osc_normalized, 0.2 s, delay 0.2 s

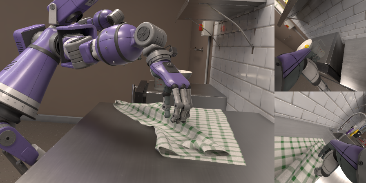R -15 -863 970, 0 0 -100, -14 -99 0, 39, tips 15 20 124, 21 74 126, 4 74 125, -12 74 122. L 475 -96 1073, 0 0 -100, -100 0 0, 96, tips 15 12 123, 21 -106 124, 4 -106 125, -13 -107 122. Camera -613 -1390 1144, 66 74 -15, 75 -66 6

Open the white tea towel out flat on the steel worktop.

[-0.001, -0.004, 0.001, 0.000, 0.000, 0.000, 0.18, 0.000, 0.000, 0.000, 0.000, 0.000, 0.000, 0.000, 0.000, 0.000, 0.000, 0.000, 0.000, 0.000, 0.000, 0.000, 0.000, 0.000, 0.000, -1.00, 0.000, 0.000, 0.000, 0.000, 0.000, 0.000, 0.000, 0.000, 0.000, 0.000, 0.000, 0.000]
